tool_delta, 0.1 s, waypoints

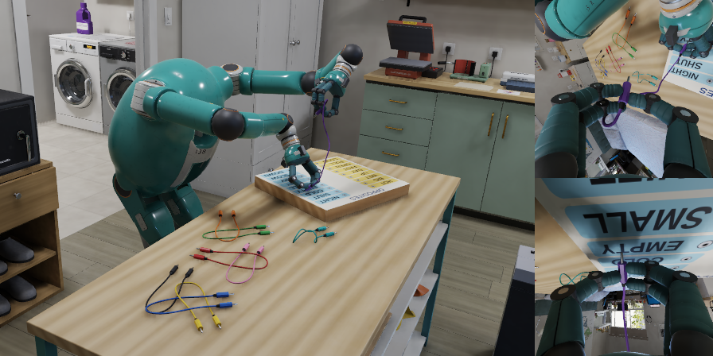R 173 641 1625, 41 76 -50, 77 0 64, 5, tips 0 -12 130, 12 10 131, -12 10 131. L 185 389 1629, -42 68 -60, 58 71 39, 2, tips 0 13 130, 12 -9 131, -12 -4 129. Base. Camera 705, 2 35 94, 100 -6 0

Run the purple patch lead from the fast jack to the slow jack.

R500499500500500500495t500504497i500497499m500496498 L500500500499500500498t500495498i500506497m500500499 B500500500
